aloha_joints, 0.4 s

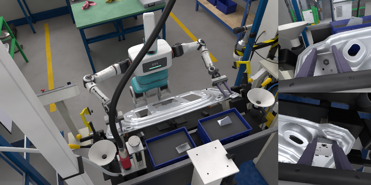R joints 117 69 -116 93 97 -83 22, 482 -434 119, 11 0 -99, -1 -100 0, 43. L joints 126 119 -146 119 -39 -11 104, 491 476 122, 99 -1 -16, -1 -100 -1, 43. Torso joints 329. Base. Camera 1440 -454 1492, -67 15 -73, 32 94 -10
[2.199, 2.078, -2.553, 2.080, -0.676, -0.190, 1.807, 0.34, 2.046, 1.204, -2.031, 1.617, 1.692, -1.451, 0.382, 0.34, 0.329, 0.000, 0.000, 0.000]

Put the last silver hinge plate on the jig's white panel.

[2.199, 2.078, -2.553, 2.080, -0.674, -0.190, 1.805, 0.47, 2.046, 1.204, -2.031, 1.617, 1.692, -1.451, 0.381, 0.47, 0.329, 0.000, 0.000, 0.000]
